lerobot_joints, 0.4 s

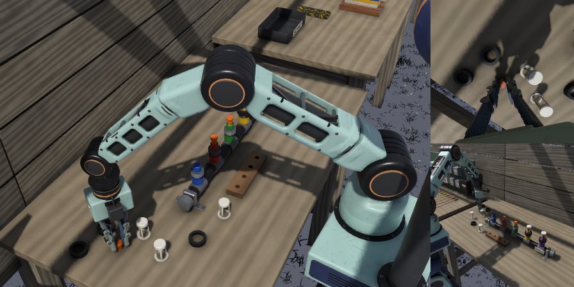R joints -29 52 -4 82 5 45 52, 549 258 31, 0 0 -100, -48 -88 0, 19. Torso joints 416. Base. Camera -74 765 1004, 41 -63 -65, -84 -54 -1
{"j1.pos": -29.2, "j2.pos": 52.5, "j3.pos": -4.2, "j4.pos": 82.3, "j5.pos": 4.7, "j6.pos": 45.2, "j7.pos": 51.9, "grip.pos": 14, "t1.pos": 415.8, "forward.pos": 0.0, "left.pos": 0.0, "turn_left.pos": 0.0}

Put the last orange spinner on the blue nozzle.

{"j1.pos": -28.6, "j2.pos": 47.6, "j3.pos": -4.4, "j4.pos": 84.2, "j5.pos": 4.5, "j6.pos": 48.2, "j7.pos": 51.2, "grip.pos": 12, "t1.pos": 415.8, "forward.pos": 0.0, "left.pos": -0.1, "turn_left.pos": 0.0}
